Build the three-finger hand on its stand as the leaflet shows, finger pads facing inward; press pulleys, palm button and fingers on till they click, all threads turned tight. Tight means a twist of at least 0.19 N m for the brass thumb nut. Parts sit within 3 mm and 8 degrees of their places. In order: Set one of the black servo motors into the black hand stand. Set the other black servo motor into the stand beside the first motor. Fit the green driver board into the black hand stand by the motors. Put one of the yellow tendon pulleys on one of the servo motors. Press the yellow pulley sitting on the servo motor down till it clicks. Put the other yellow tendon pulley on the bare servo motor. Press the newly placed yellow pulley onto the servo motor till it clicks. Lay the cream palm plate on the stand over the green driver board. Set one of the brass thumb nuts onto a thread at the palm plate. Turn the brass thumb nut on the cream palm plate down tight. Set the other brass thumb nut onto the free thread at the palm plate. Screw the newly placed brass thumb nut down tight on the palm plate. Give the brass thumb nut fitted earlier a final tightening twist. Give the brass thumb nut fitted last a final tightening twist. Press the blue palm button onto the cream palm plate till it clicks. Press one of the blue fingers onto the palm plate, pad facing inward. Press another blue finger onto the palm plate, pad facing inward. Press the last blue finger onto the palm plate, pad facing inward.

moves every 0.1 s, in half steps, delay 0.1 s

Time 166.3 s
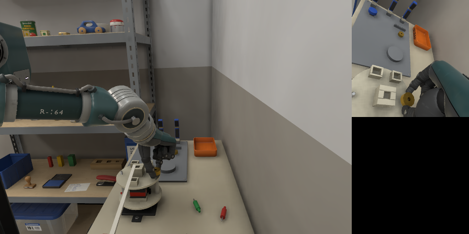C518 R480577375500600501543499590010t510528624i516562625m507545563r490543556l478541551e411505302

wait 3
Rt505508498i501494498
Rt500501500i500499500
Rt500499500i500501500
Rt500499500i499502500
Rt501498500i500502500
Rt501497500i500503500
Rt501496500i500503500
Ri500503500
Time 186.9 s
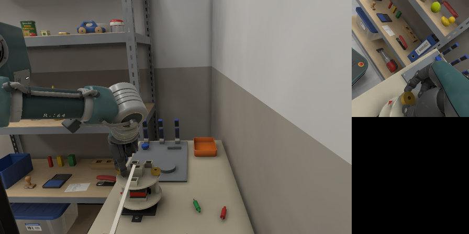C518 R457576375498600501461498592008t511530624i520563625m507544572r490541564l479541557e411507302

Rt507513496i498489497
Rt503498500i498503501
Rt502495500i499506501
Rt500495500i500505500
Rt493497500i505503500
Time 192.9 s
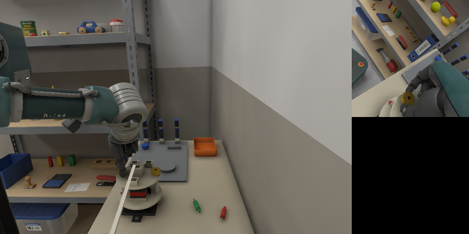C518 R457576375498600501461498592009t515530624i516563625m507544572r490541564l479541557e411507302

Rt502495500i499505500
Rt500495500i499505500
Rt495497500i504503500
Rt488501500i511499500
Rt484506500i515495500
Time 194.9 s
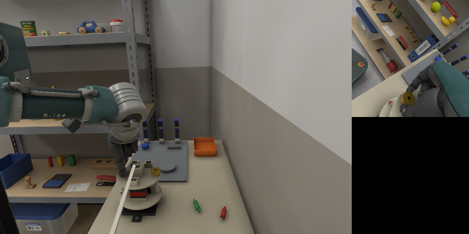C518 R457576375498600501461498592010t516529624i515564625m507544572r490541564l479541557e411507302

Rt501495500i499505500
R498500502t497496500i502503500
Rt490499500i508500500
Rt485504500i514496500
Rt485508500i514493500
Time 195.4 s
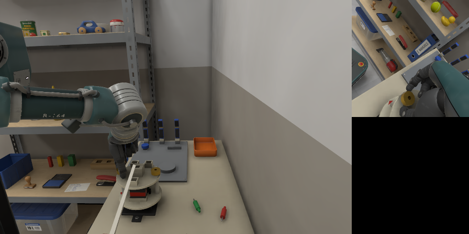C518 R457576375498600501462498592016t510525624i520568625m507544572r490541564l479541557e411507302

Rt492509500i508492500
Rt501510499i499491498
Rt508512499i494488497
Rt510512498i493488496
Rt511508499i495492498
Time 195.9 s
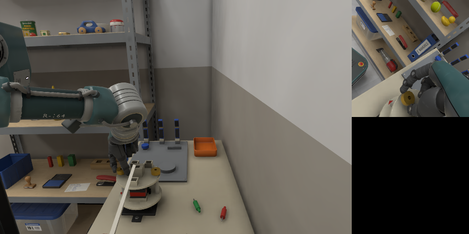C518 R457576375498600501462498592001t501535624i528557624m507544572r490541564l479541557e411507302

Rt511507499
Rt512508498i495493497
Rt512509497i494493496
Rt512510497i493493496
Rt512511496i494492496
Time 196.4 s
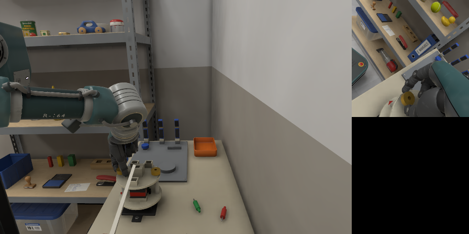C518 R457576375498600501462498592006t507531625i524560625m507544572r490541564l479541557e411507302

Rt511512496i495490497
Rt509513496i497489497
Rt507514496
Rt502498500i498503500
Rt501495500i499506500
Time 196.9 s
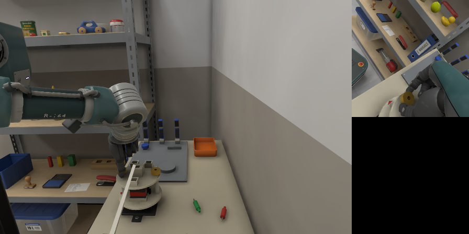C518 R457576375498600501461498592010t517529625i516563625m507544572r490541564l479541557e412507302

Rt499495500
Rt493498500i505503500
Rt487502500i512498500
Rt484507500i515494500
Rt489508499i511492499
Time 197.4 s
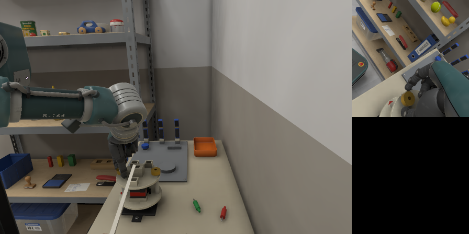C518 R457576375498600501462498592015t507526625i524568626m507544572r490541564l479541557e411507302

Rt497509499i502491499
Rt506511499i496489498
Rt510512499i493488497
Rt511508500i495492498
Rt510507499i495493497
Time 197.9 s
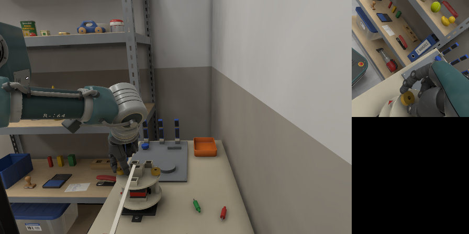C518 R457576375498600501462498592000t502535624i529557625m507544572r490541564l479541557e411507302

Rt511507498i495493497
Rt511508497i494493496
Rt512509497i494493496
Rt512510497i494492496
Rt512511496i495491496
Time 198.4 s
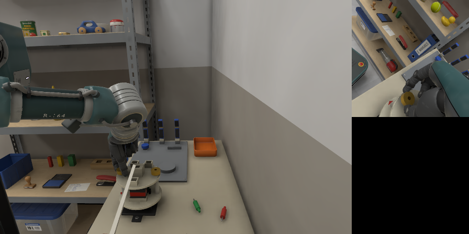C518 R457576375498600501462498592007t508531624i522561625m507544572r490541564l479541557e411507302

Ri495490497
Rt509513496i498489497
Rt504499500i498502500
Rt502496500i499504500
Rt501495500i499505500
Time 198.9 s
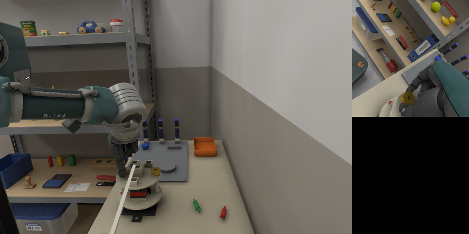C518 R457576375498600501461498592010t516529624i515564625m507544572r490541564l479541557e411507302

Rt496496500i503503500
Rt489500500i510500500
Rt484505500i514496500
Rt486508500i513493500
Rt494509500i506492500
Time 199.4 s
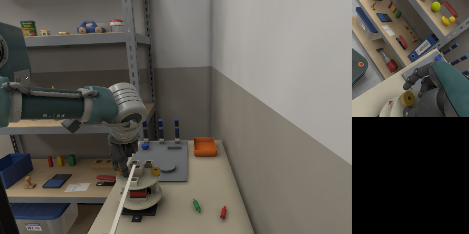C518 R457576375498600501462498592013t503528624i527566625m507544572r490541564l479541557e411507302

Rt503510499i498490498
Rt509512499i493488497
Rt511508499
hold
Rt510507499i495493497
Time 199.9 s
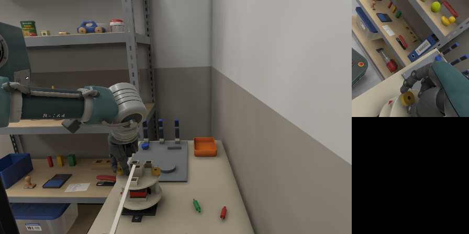C518 R457576375498600501462498592001t503535624i528558625m507544572r490541564l479541557e411507302

Rt511508498i494493496
Rt512508497i494493496
Rt512509497i494492497
Rt513510497i495491497
Rt512512496i495490496
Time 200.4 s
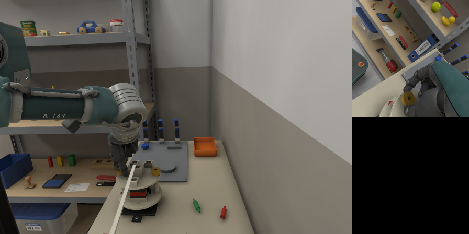C518 R457576375498600501461498592008t508530624i521562625m507544572r490541564l479541557e411507302

Ri497489496
Rt505500500i497501500
Rt502497500i498503500
Rt501495500i499505500
Rt498496500i500503500
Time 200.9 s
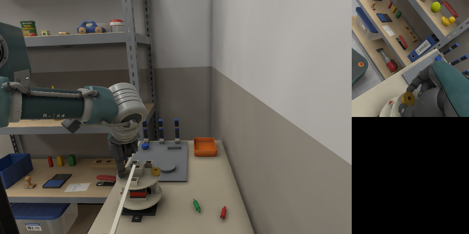C518 R457576375498600501462498592012t517528625i515566625m507544572r490541564l479541557e411507302

Rt492499500i507501500
Rt486503500i513497500
Rt485507500i515494500
Rt490508499i509493499
Rt499510499i501491499
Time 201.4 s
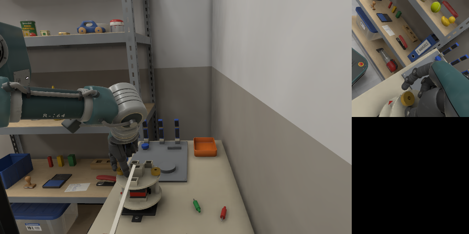C518 R457576375498600501462498592010t501529625i530564625m507544572r490541564l479541557e411507302

Rt507512499i495488498
Rt510512499i493487497
Rt511508499i495492497
Ri495493497
Rt511508498i495494497
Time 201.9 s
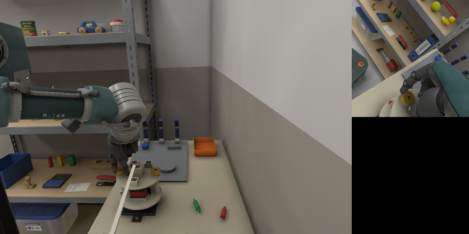C518 R457576375498600501462498592001t503534624i528557625m507544572r490541564l479541557e411507302

Rt512508498i494493497
Rt512509497i493493496
Rt512511496i494492496
Rt511512496i495491496
Rt509513496i496490497
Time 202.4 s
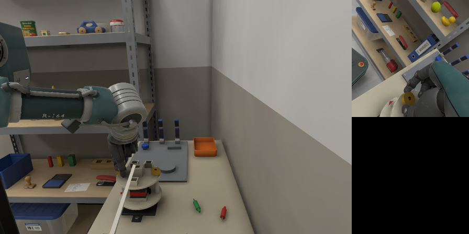C518 R456576375498600501462498592008t512530625i520562625m507544572r490541564l479541557e411507302

hold
Rt501499499i497503500
Rt500495500i499505500
Rt498495500i499505500
Rt494497500i504503500
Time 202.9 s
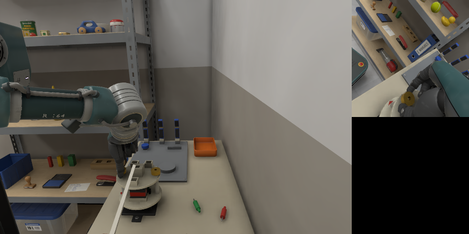C518 R457576375498600501462498592014t518527624i515567625m507544572r490541564l479541557e411507302

Rt488501500i511499500
Rt484505500i515495500
Rt486507500i512493500
Rt495509499i504492499
R498500502t505511499i497490498
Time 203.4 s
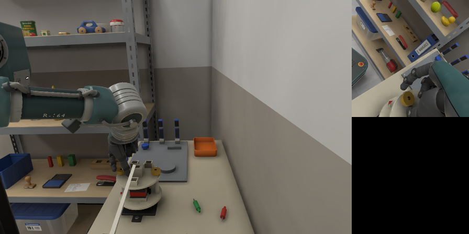C518 R457576375498600501462498592010t501529624i530564625m507544572r490541564l479541557e411507302

Rt510513499i493488497
Rt511508500
hold
Rt511507499i495493497
Rt511508498i494493497
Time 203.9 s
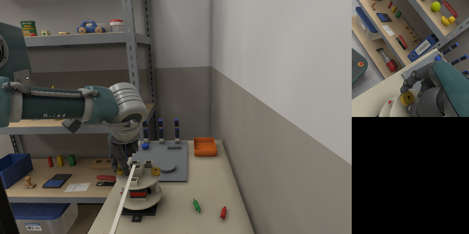C518 R457576375498600501462498592002t503534625i528558625m507544572r490541564l479541557e411507302

Rt512508497i494493496
Rt512510496i494492496
Rt512511496i494491496
Rt511512496
Rt509513496i497489497
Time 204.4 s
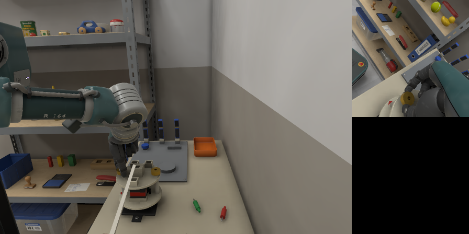C518 R457576375498600501461498592008t512530624i518563625m507544572r490541564l479541557e412507302

Rt504499500i498502500
Rt503496500i499504500
Rt502495500i499505500
Rt498496500i502504500
Rt490499500i508501500
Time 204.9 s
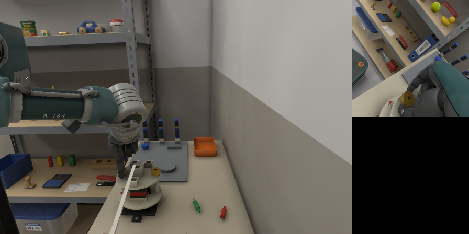C518 R457576375498600501462498592015t517526624i515568625m507544572r490541564l479541557e411507302

Rt485504500i514496500
Rt485508500i514493500
Rt492509500i508492500
Rt501510499i499491498
Rt508512499i494488497
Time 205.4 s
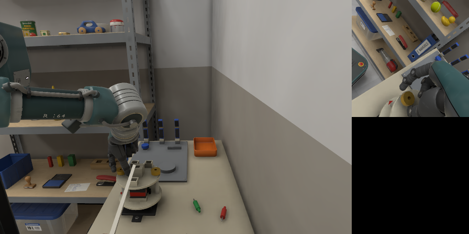C518 R457576375498600501462498592005t500533625i532561625m507544572r490541564l479541557e411507302

Rt510512498i493488496
Rt510507499i495492498
Rt511507499
Rt511507498i494493497
Rt512508497i494493496
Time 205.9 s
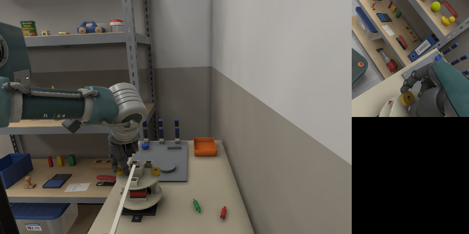C518 R457576375498600501462498592002t503534624i528558625m507544572r490541564l479541557e411507302

Rt512509497i493493496
Rt512510496i494491496
Rt512511496i495490496
Rt511513496i497489497
hold
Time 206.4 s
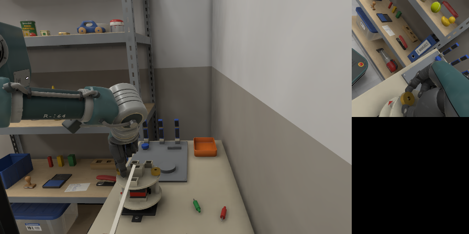C518 R457576375498600501461498592009t513529624i517563625m507544572r490541564l479541557e412507302

Rt503498500i498503500
Rt502495500i499505500
Rt500495500
Rt493497500i505502500
Rt487502500i512498500
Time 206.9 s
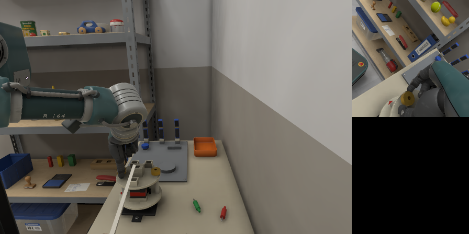C518 R457576375498600501462498592016t517525624i515568625m507544572r490541564l479541557e411507302

Rt484506500i515494500
Rt489508500i511493500
Rt497509500i502492499
Rt506512499i496489497
Rt510513498i493487496
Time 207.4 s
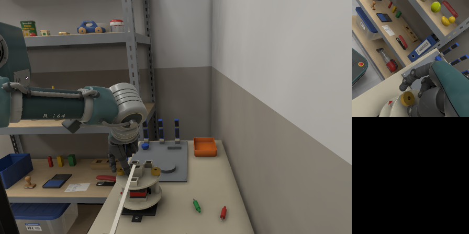C518 R457576375498600501462498592003t500534624i530559625m507544572r490541564l479541557e411507302

Rt511508499i495492498
hold
Rt511507499i495493497
Rt511508497i493492496
Rt512509497i493492496
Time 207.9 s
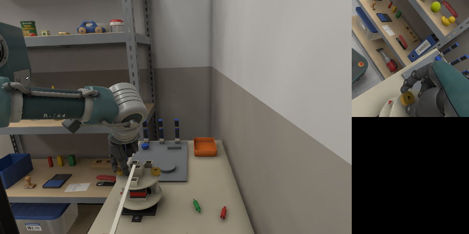C518 R457576375498600501462498592004t504533625i527559625m507544572r490541564l479541557e411507302

Rt512510496i493491496
Rt511512496i494490496
Rt510513496
Rt508514496
Rt502500499i498502500
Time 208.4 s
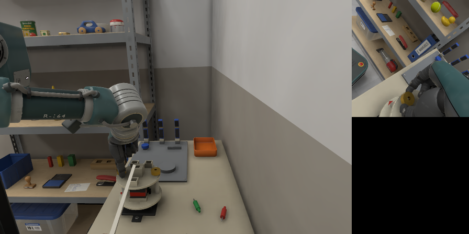C518 R457576375498600501462498592010t516529625i516563625m507544572r490541564l479541557e412507302

Rt501497499i499505500
Rt500496500i499505500
Rt496497500i503503500
R498500502t489500500i509500500
Rt484505500i514495500
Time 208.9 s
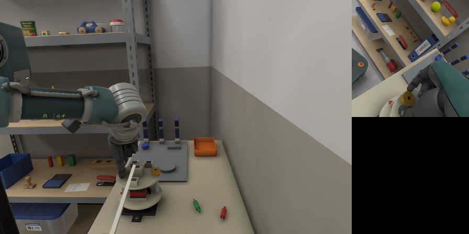C518 R457576375498600501462498592016t514525624i517569625m507544572r490541564l479541557e411507302

Rt486507500i513493500
Rt494508500i506492500
Rt503510499i498490498
Rt509513499i494488497
Rt511508499i494491497
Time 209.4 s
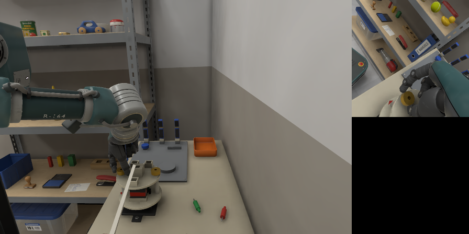C518 R457576375498600501462498592001t501535624i529557624m507544572r490541564l479541557e411507302

hold
Rt511507499i495493497
Rt511508498i495493497
Rt511509497i494493496
Rt512510497i494492497
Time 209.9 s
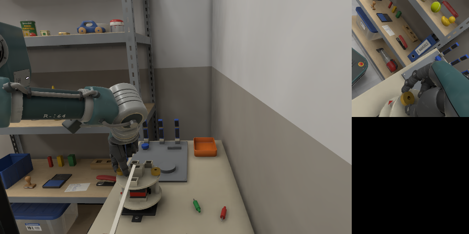C518 R457576375498600501462498592005t506532624i525560625m507544572r490541564l479541557e412507302

Rt511510496i494491496
Rt511511496i495490496
Rt509512496
Rt504499500i497501500
Rt503497500i499503500
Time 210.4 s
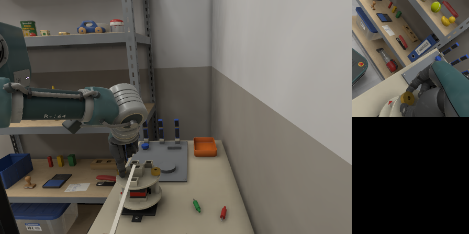C518 R457576375498600501461498592009t515530624i516564625m507544572r490541564l479541557e412507302

Rt502495500i499505500
Rt499496500i501504500
Rt492498500i507502500
Rt486503500i513497500
Rt484507500i514493500
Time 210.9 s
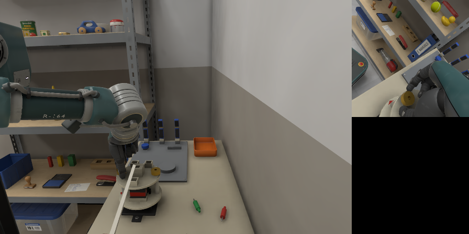C518 R457576375498600501462498592017t512525624i520569625m507544572r490541564l479541557e411507302

Rt490508500i509492500
Rt499510499i501491499
Rt507512499i495489498
Rt510512498i493488496
Rt510507500i495492498
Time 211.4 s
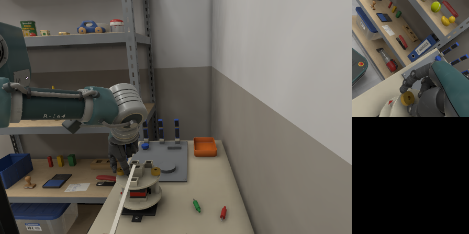C518 R457576375498600501462498592000t502535624i529557625m507544572r490541564l479541557e411507302

Rt510507499i495493497
Rt511507499i495493497
Rt512508497i494493496
Rt512509497i494492496
Rt513510496i494491496
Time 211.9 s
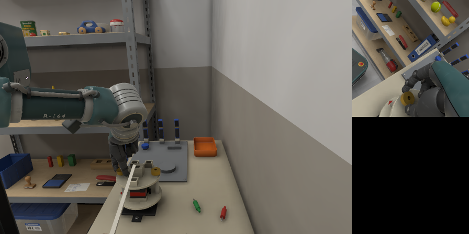C518 R457576375498600501462498592004t505533624i525560625m507544572r490541564l479541557e411507302

Ri495490496
Rt511512496i496489496
hold
Rt504498500i497502500
Rt502495500i498505500
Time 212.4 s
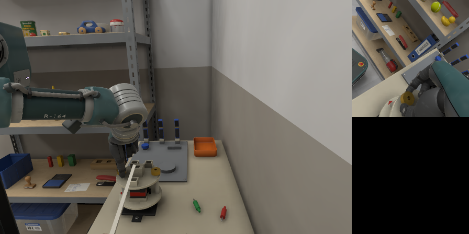C518 R457576375498600501461498592009t515530624i516564625m507544572r490541564l479541557e412507302

hold
Rt495497500i504503500
Rt488501500i511499500
Rt484506500i515495500
Rt487508500i513493500
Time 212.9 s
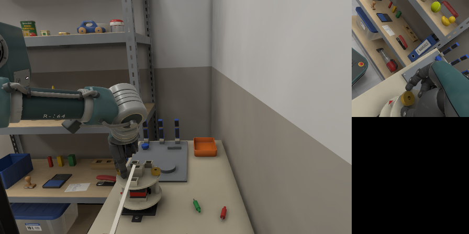C518 R457576375498600501462498592016t511525624i520569625m507544572r490541564l479541557e411507302

Rt496509499i505492499
Rt505511499i497489498
Rt510512499i493487497
Rt511508500i494491498
Rt510507499
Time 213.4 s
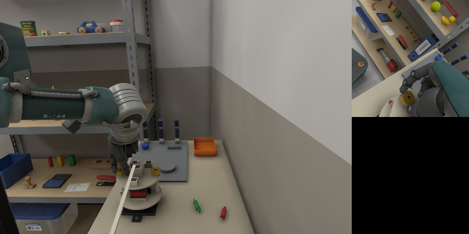C518 R457576375498600501462498592001t502535624i529557625m507544572r490541564l479541557e411507302

Rt510507499i494493497
Rt511508497i494493496
Rt512509497i494492496
R498500502t512510496i494492496
Rt511511496i494491496
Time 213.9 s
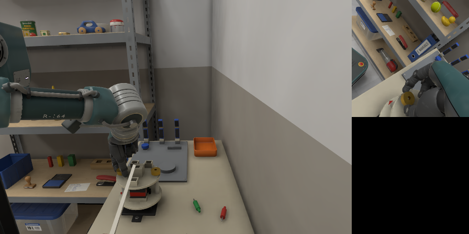C518 R457576375498600501462498592007t508531624i524561625m507544572r490541564l479541557e411507302

Rt510512496i495490496
Rt508513496i497489497
Rt503500500i497501500
Rt501496500i498504500
Rt500495500i499505500
